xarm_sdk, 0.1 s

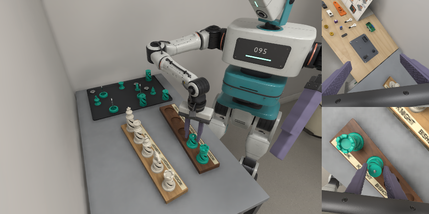R 441 -133 872, -1 0 -100, 10 -99 0, 42. L 701 186 1220, 55 -14 -82, 38 -83 40, 128. Camera 1008 80 1506, -65 -44 -62, -55 84 -1
right.set_servo_cartesian([441.0, -132.7, 871.9, -179.9, 0.3, 5.8])
right.set_gripper_position(278)
left.set_servo_cartesian([701.4, 186.2, 1220.0, 154.0, -24.0, 35.5])
left.set_gripper_position(850)

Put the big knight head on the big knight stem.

right.set_servo_cartesian([440.9, -132.6, 873.8, -179.9, 0.2, 5.8])
right.set_gripper_position(318)
left.set_servo_cartesian([701.2, 186.2, 1220.2, 154.0, -23.9, 35.5])
